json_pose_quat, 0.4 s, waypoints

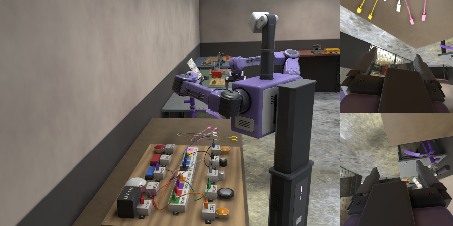R 465 -277 288, 39 -42 -82, 73 68 0, 94. L 521 -104 213, -23 -57 -79, 94 -35 -2, 94. Base. Camera -845 1318 749, 75 -60 -29, -63 -77 -4
{"right": {"position": [0.465, -0.277, 0.288], "rotation": [0.276, 0.380, 0.874, -0.121], "gripper": 0.094}, "left": {"position": [0.521, -0.104, 0.213], "rotation": [0.178, 0.774, 0.543, -0.274], "gripper": 0.094}, "base": [0.000, 0.000, 0.000]}

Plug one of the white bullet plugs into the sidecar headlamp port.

{"right": {"position": [0.465, -0.276, 0.288]}, "left": {"position": [0.511, -0.107, 0.141], "rotation": [0.234, 0.740, 0.537, -0.330], "gripper": 0.026}}
